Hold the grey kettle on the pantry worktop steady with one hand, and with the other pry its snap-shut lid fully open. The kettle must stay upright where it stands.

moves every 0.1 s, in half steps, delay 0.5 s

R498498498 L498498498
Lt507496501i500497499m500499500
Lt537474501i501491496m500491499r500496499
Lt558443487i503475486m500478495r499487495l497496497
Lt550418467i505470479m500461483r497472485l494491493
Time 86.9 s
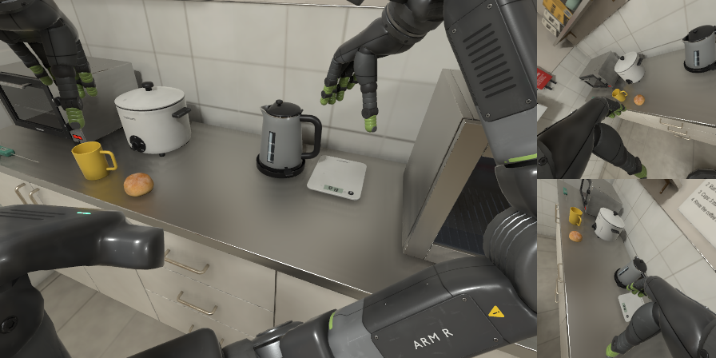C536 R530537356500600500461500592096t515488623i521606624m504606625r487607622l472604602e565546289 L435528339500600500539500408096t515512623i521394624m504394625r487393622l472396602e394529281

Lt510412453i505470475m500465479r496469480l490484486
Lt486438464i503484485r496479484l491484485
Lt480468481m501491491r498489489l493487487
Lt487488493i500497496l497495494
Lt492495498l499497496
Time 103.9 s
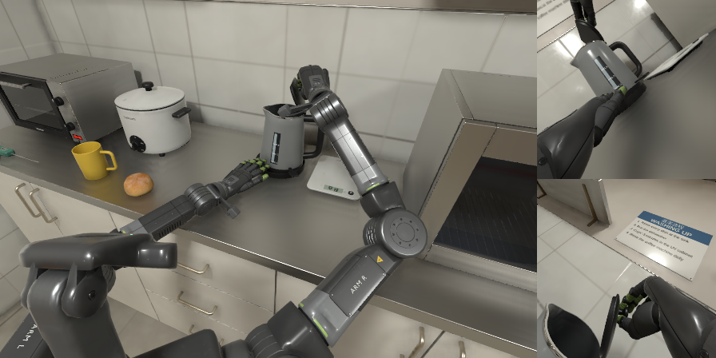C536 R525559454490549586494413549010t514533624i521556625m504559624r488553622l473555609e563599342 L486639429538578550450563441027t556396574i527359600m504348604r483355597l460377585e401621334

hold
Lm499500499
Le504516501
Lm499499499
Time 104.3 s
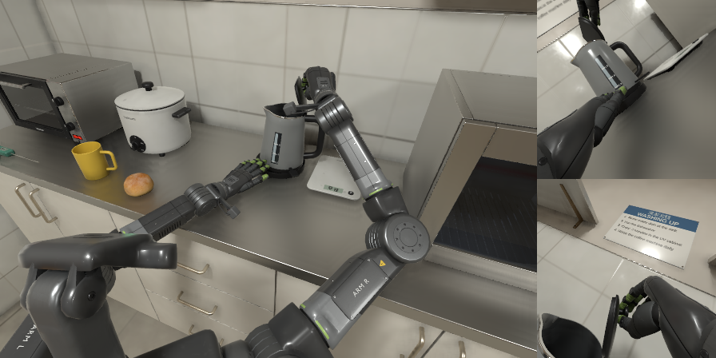C536 R526559454487548587500413549010t514533624i521556625m504560624r488553622l473555609e563600342 L486639429538578550450563441028t556396574i527359600m505347603r483355597l460377585e401621334

R496500499497500493500 L499500496498500502500
R491498498495500487500 L499500496
R489496498495498487500 L499502494496500503500m499501501
R491494498498498488500
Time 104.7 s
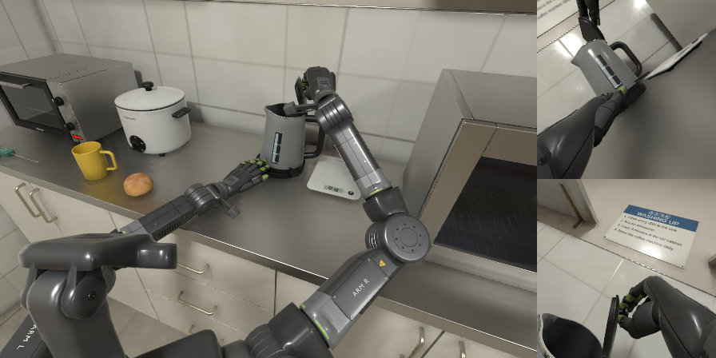C536 R527559454487548587500413549010t514533624i521556625m504560625r488553622l473555609e563600342 L486639429538578550450563441028t556396574i527359600m505347602r483355597l460377585e401622334

R493494497t496516494i499488495 L499500496
Lm500502502
hold
hold
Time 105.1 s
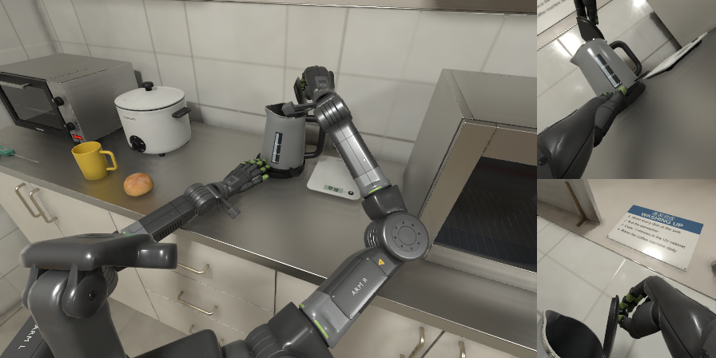C536 R525559455490551586494414550010t514533624i521556625m504560625r488553622l473555609e562599342 L486640429537579548449561440029t556396574i527359600m504346601r483355597l460377585e402623334

Lm501502502
Lm501502502
Lm501502503
Rt497517494i499490496m500493497 Lm500500501
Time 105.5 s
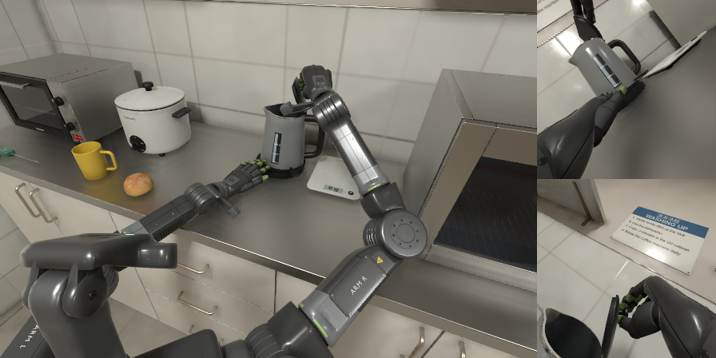C536 R525559455491551586493414550010t514533624i522555625m504560625r488553622l473555609e562598343 L486640429537579548449561440028t556396574i527359600m504347601r483355597l460377585e402623334

R501496496501500506500
R505498495503500516500
R509498492505500524500
R509498492503498526500
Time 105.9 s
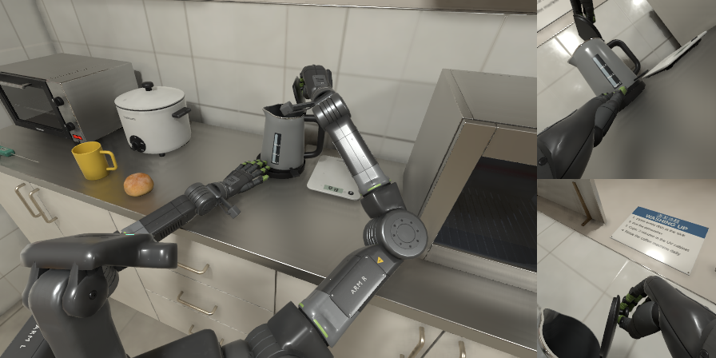C536 R525559455491551586493414550010t514533624i521555625m504561626r488553622l473555609e562598343 L486640429537579548449561439027t556396574i527359600m504348603r483355597l460377585e402622334

R507498495503498526500 Lm500499499
R509500494505500526500
R505498495504500520500
hold
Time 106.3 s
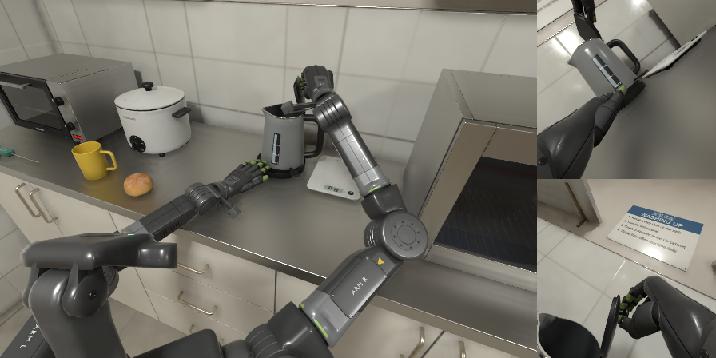C536 R526559454485548587503413549010t514533624i521555625m504561626r488553622l473555609e563600342 L486640429537580548448561439027t556396574i527359600m504348604r483355597l460377585e402622334

Rt500517494m501491496
R497496494
hold
R500498492503500504500 Lm500500499
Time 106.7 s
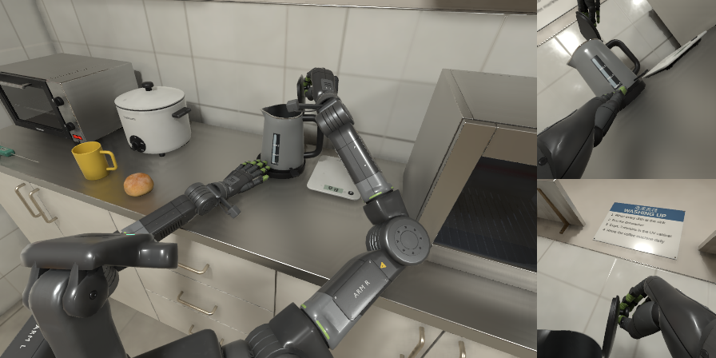C536 R528559454478543588517413547010t513533624i521555625m504561626r488553622l473555609e564603342 L486640429537580548448561439028t556396574i527359600m504347603r483355597l460377585e402622334

R502498489504500511500
R504498487503500514500t501514496i499492497m500492497 Lm500498497
R504500487503498514500t502516494i499491496m500491496
Rt503516494 Lm501499499
R499500494501500504500 Lm501500499
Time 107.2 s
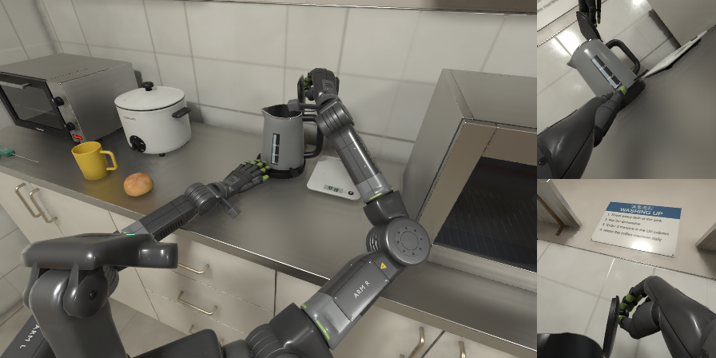C536 R528559454478543588517413547010t512533624i521555625m504561626r488553622l473555609e565603342 L486640429537579548448561439028t556396574i527359600m504347603r483355597l460377585e402622334

R497498496t504516495i499490496m501490496
Lm500500501
Rt505515495 Lm499500501
R499498496499500496500t502507498i499495498m500495498 Lm499500500
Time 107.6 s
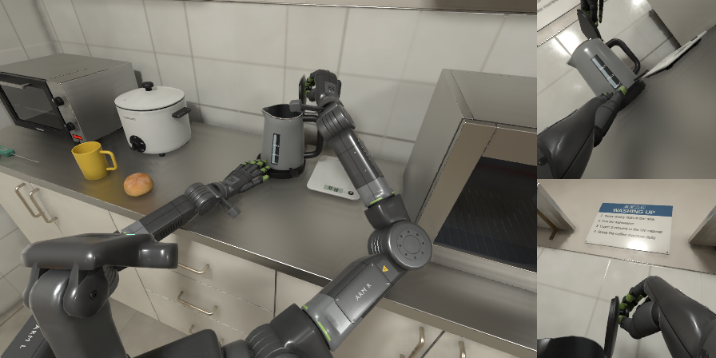C536 R529559453473538588525414545010t511534623i521556625m504562626r488553622l473555609e566606341 L486640429537580548448561439028t556396574i527359600m504346601r483355597l460377585e402622334

R501498496498500488500t499500500i500501500m499500500 Lm499501501
R501496496497500482500t500499500m500501500r500501500l500501500
R503496495494500481500t500498500i500501500m500502500r500502500l500502500
R503496495494500481500t499498500i500501500m500502500r500503500l500503500
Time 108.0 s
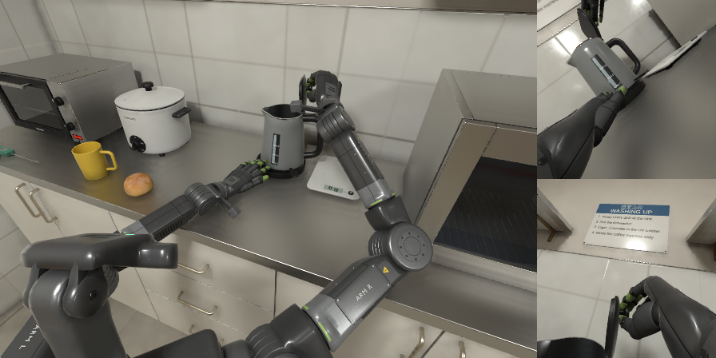C536 R529559453474538589526414545010t511534623i522556625m504562626r488553622l473555609e566606341 L486640429537580548448561439029t556396574i527359600m505346601r483355597l460377585e402623334

R503494495497500482500t499497499i500502499m500503499r500504500l500504500
R503496495497500484500t501491500i500511499m500507499r500514500l500511500
R501496496497500486500t502489500i500518499m501511499r500519500l500517500
R501496496t503491501i499518500m500507500r500515500l500512500
